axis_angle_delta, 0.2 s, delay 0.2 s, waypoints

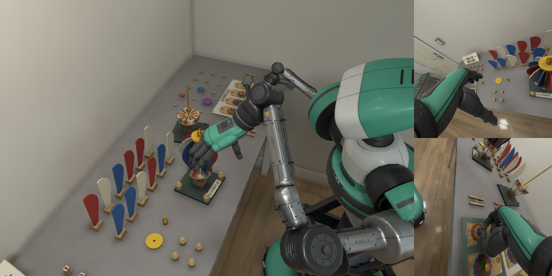R 217 -555 22, 1 0 -100, 88 48 0, 0, tips 17 40 104, 20 51 105, 7 44 63, -10 41 57, -22 41 52. L 498 -12 343, 0 0 -100, -100 0 0, 96, tips 15 12 123, 21 -106 124, 4 -106 125, -13 -107 122, -28 -104 102. Base. Camera 616 592 975, -11 -73 -68, -99 15 0

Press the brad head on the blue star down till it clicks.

right position: 0.0 0.0 1.0; rotation: 0.71 0.69 -0.15 0.5; thumb: 0.1 0.1 0.1; index: 0.0 0.1 0.1; middle: 0.0 0.0 0.3; ring: -0.1 0.0 0.2; little: 0.1 -0.1 0.2
left position: 0.1 -0.4 0.0; rotation: 0.92 -0.08 -0.37 0.2
base: 0.0 0.0 0.0
